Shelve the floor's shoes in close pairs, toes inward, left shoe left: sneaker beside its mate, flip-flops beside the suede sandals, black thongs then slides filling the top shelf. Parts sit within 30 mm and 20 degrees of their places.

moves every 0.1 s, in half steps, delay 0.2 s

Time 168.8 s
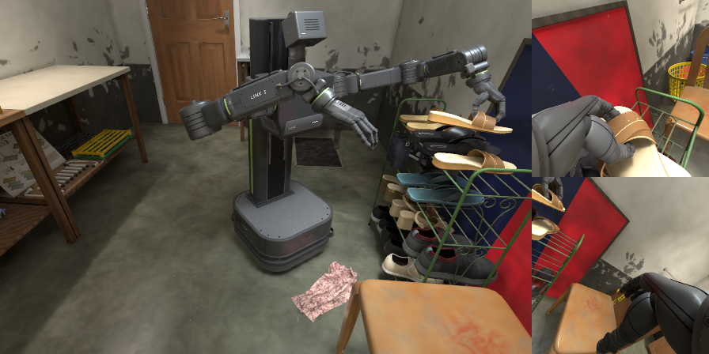C532 R553574410526596485581470449076t512495604i517583605m504584605r489584603l477582589e454569438 L669579460478593469414497551030t513481604i517435605m503442604r490441602l477431591e650562557

L506536394502454493500e448486368
L514546398502458493500e442506366
L523558409501462494500e438522371
L537570436500474497500
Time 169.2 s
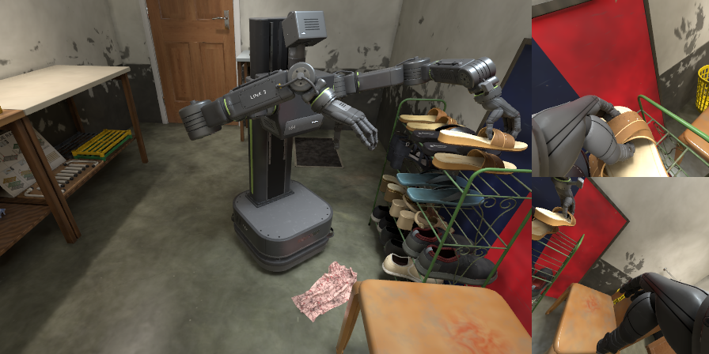C532 R553574410526596485581470449076t512495604i517583605m504584605r489584603l477582589e454569438 L670585441490594467403499526030t513481604i517435605m503442604r490441602l477431591e644557537

L545574463500484497500l500502500
L540570487
L528562496
L514552502l500502500
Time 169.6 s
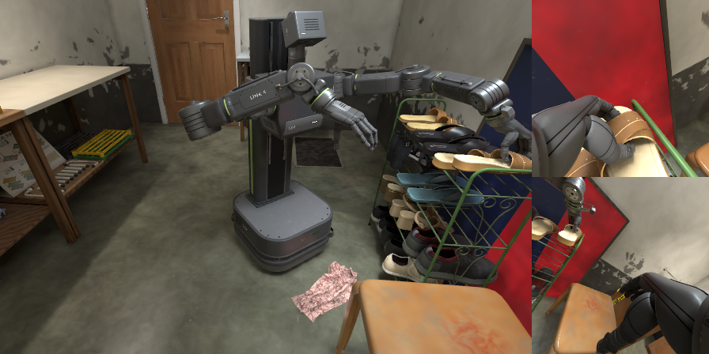C532 R553574410526596485581470449076t512495604i517583605m504584605r489584603l477582589e454569438 L676596428497594467400500509030t513481604i517435605m503442604r490441602l477431591e636562519

L505542504
L500526503
Ll501503500
hold
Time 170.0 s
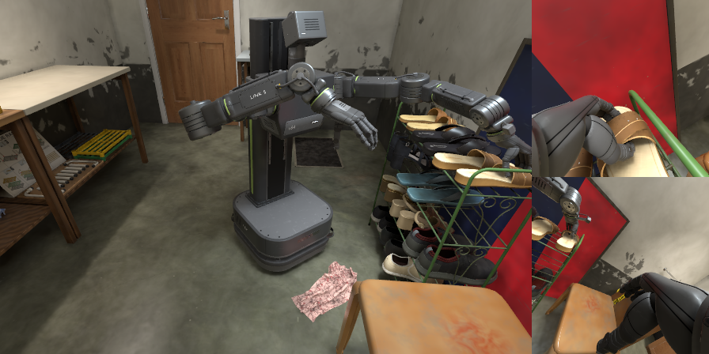C532 R553574410526595485581470449076t512495604i517583605m504584605r489584603l477582589e454569438 L680607427499594467400501507030t513481604i517435605m503442604r490441602l477432591e636568517

hold
L498498501t500495499i500504499r500502499l500502500
Lt500498500i500501500r500501500l500501500
Lt500501500i500499500m500499500r500499500l500499500
L498498501t500501500i500499500m500498500r500498500l500498500
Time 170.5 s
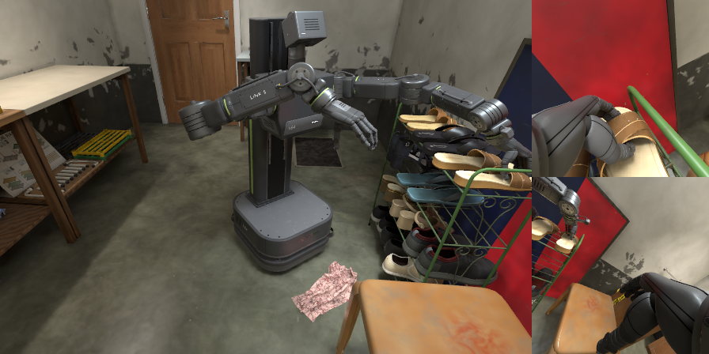C532 R553574410526595485581470449076t512495604i517583605m504584605r489584603l477582589e454569438 L680608427499594467400501507030t514481603i517435605m503442604r490442601l477432591e636569517

Lt499502500i500498500m500497500r500498500l500498500
Lt499502500i500498500m500497500r500498500l500498500
Lt499506500i500495500m500493500r500493500l500495500
Lt499514501i500489500m500487501r500485501l501494500
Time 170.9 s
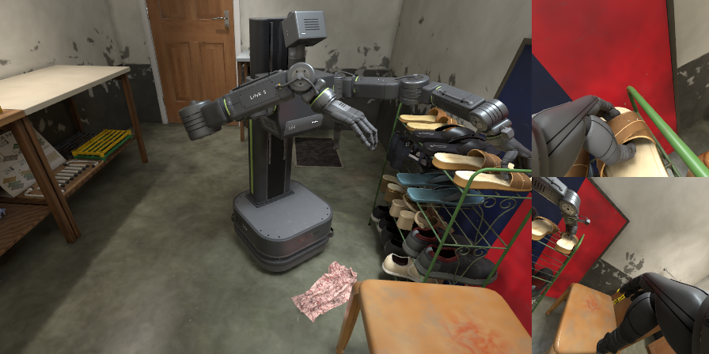C532 R553574410526595485581470449076t512495604i517583605m504584605r489584603l477582589e454569438 L680608427499594467400501507034t514483604i517433605m503440604r489440601l477430591e636569517

Lt499521500i500482499m500482501r500484501l500489497
Lt499517500i500485499m500484501r500486500l500491497
L500498503t500509500i500495500m500490500r500490500
Lt500502500i500502501
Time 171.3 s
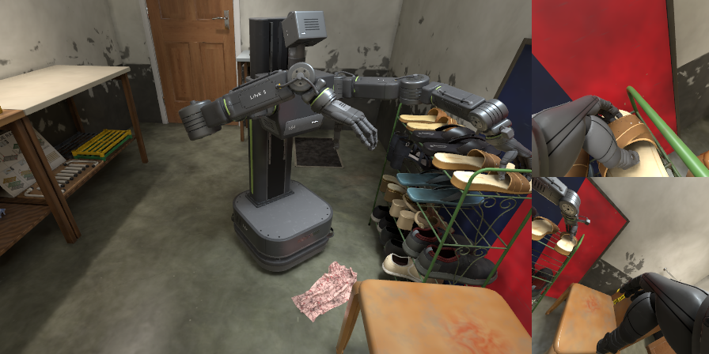C532 R553574410526595485581470449076t512495604i517583605m504584605r489584603l477582589e454569438 L680608427499594467400501507061t513497605i517420605m503427605r489426603l477422590e636569517

Lr500497500
L498494504i500502500
L500478510
L499458518
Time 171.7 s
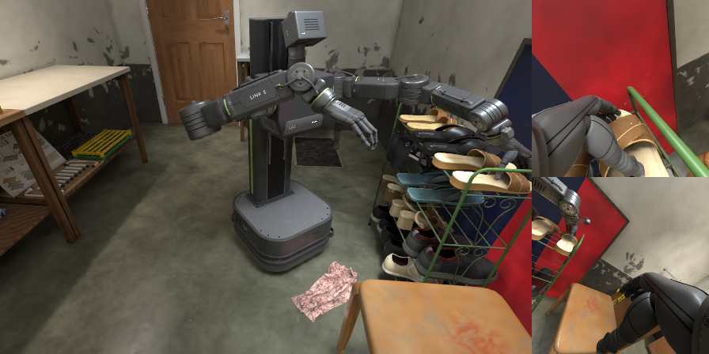C532 R553574410526595485581470449076t512495604i517583605m504584605r489584603l477582589e454569438 L680608427499594467400501507077t513505604i517415605m503417605r489416603l477416588e636569517

L497436525
L487424525
L468414524497500502500e506454528
L446412522495502506500e503442530
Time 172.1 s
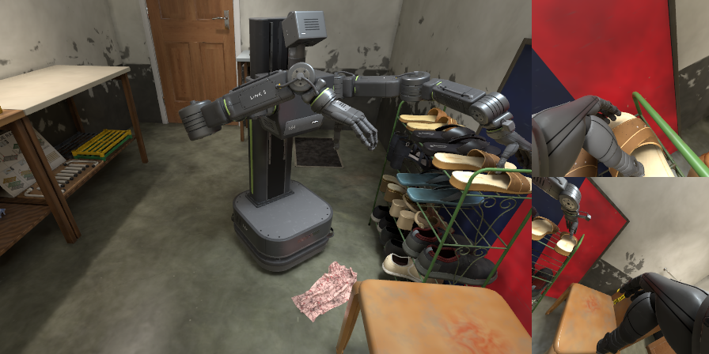C532 R553574410526595485581470449076t512495604i517583605m504584605r489584603l477582589e454569438 L680602429499594467400501507076t513505604i517416605m503417605r489416602l477416588e637566520

L421420518489504511500e502434539
L402432518483508518500e504436548
L389444517480508523500e502440549
L385452518480508526500e503452546
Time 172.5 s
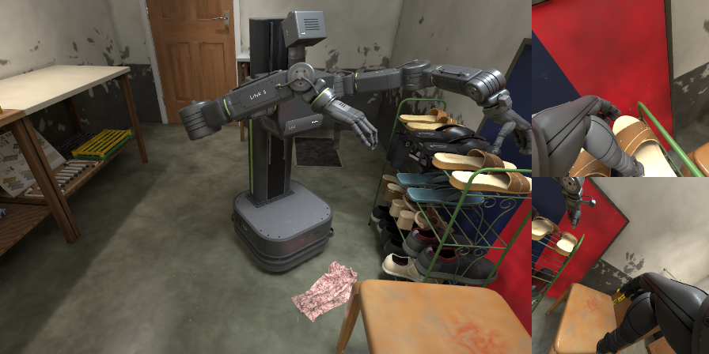C532 R553574410526595485581470449076t512495604i517583605m504584605r489584603l477582589e454569438 L672587432496593464400499508076t513505604i517416605m503417605r489416602l477416588e638556526

L387456517480508526500
L393458515481508525500
L411464513483508521500
L432474510488506517500
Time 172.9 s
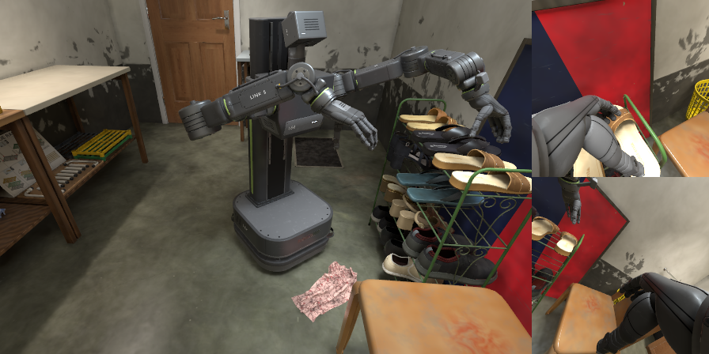C532 R553574410526595485581470449076t512495604i517583605m504584605r489584603l477582589e454569438 L652578435482586453402487513076t513505604i517416605m503417605r489416602l477416588e639547535

L459484506
L480492503
hold
hold
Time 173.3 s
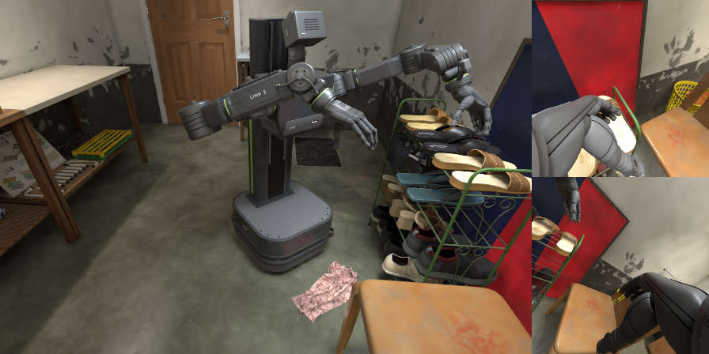C532 R553574410526595485581470449076t512495604i517583605m504584605r489584603l477582589e454569438 L639573436472580447404479518076t513505604i517416605m503417605r489416602l477416588e640546538

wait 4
L502500503
hold
hold
hold
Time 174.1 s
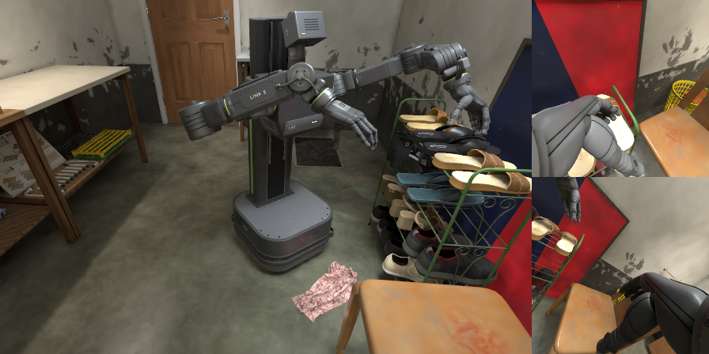C532 R553574410526595485581470449076t512495604i517583605m504584605r489584603l477582589e454569438 L638573436471580447404478519076t513505604i517416605m503417605r489416602l477416588e640546538

hold
hold
hold
hold
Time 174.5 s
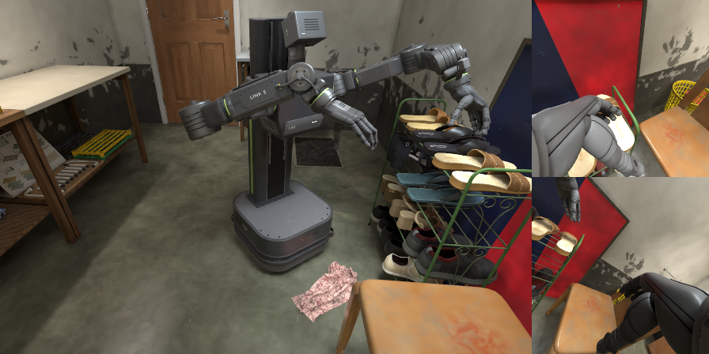C532 R553574410526595485581470449076t512495604i517583605m504584605r489584603l477582589e454569438 L638573436471580447404478519076t513505604i517416605m503417605r489416602l477416588e640546538

hold
hold
hold
hold
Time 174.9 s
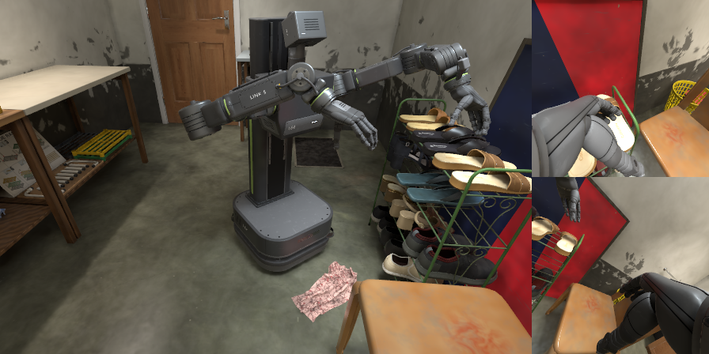C532 R553574410526595485581470449076t512495604i517583605m504584605r489584603l477582589e454569438 L638573436471580447404478519076t513505604i517416605m503417605r489416602l477416588e640546538

done
